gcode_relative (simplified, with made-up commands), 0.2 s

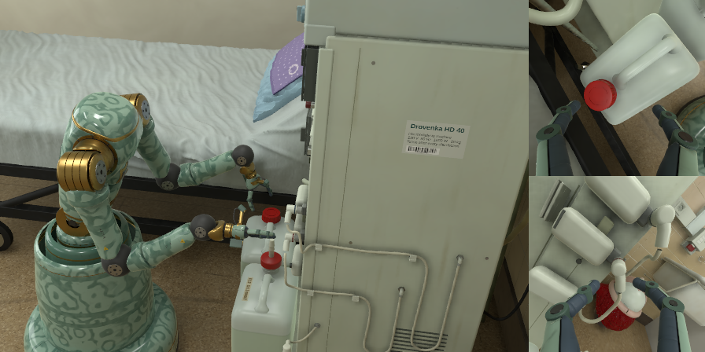R 556 -129 520, 100 0 0, 0 -72 70, 32, tips 0 -22 96, 0 21 96. L 473 257 354, 35 3 -94, -55 -80 -23, 72, tips 0 42 96, 0 -41 97. Camera 701 -1324 1441, -12 84 -53, 99 15 3

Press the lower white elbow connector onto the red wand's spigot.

T1 G91 G1 X20.0 Y-1.5 Z0.5 A0.3 B-0.1 C-0.3 S23.9
T1 M100 (thumb) 0.0 -3.7 0.9
T1 M100 (index) 0.0 6.5 1.8
T2 G91 G1 X0.0 Y0.0 Z0.0 A0.0 B0.0 C0.0 S71.9
